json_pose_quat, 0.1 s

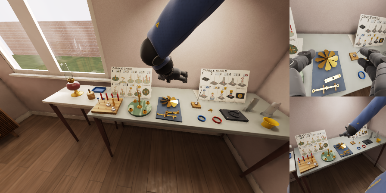R 702 -275 1109, 66 -52 -55, -51 -84 18, 111, tips 0 -68 177, 15 65 178, -15 65 178. Base. Head -7 34. Camera 142 -14 1373, 82 -10 -57, -12 -99 0
{"arm": {"position": [0.702, -0.275, 1.109], "rotation": [0.203, 0.858, -0.198, 0.429], "gripper": 0.111, "thumb": [0.000, -0.068, 0.177], "index": [0.015, 0.065, 0.178], "middle": [-0.015, 0.065, 0.178]}, "base": [0.000, 0.000, 0.000], "head": [-0.125, 0.600]}

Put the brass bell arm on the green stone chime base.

{"arm": {"position": [0.701, -0.280, 1.073], "rotation": [0.178, 0.896, -0.165, 0.372], "gripper": 0.112, "index": [0.015, 0.067, 0.178], "middle": [-0.015, 0.067, 0.178]}}
